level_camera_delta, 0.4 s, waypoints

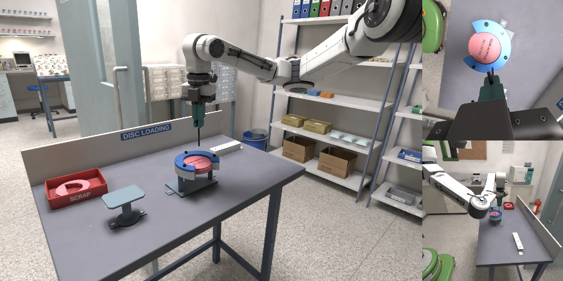R -36 230 747, 0 100 0, -95 0 32, 4. Base. Camera 441, 1 36 93, 100 -2 0

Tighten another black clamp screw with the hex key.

R487500505500405500496 B500500500
